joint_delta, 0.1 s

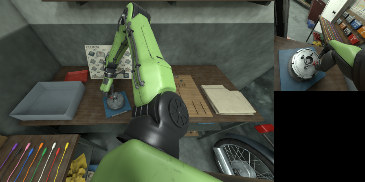R joints -54 127 95 44 51, 409 -342 110, 0 0 -100, 3 100 0, 14, tips 15 27 124, 15 67 125, 7 43 74, -10 41 66. Torso joints 748. Base. Head -66 52. Camera 80 -69 646, 25 -56 -79, -91 -41 0

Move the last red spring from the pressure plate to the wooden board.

R501500500501500501t500500500i500500500m500500500r500500500 T497 B500500500
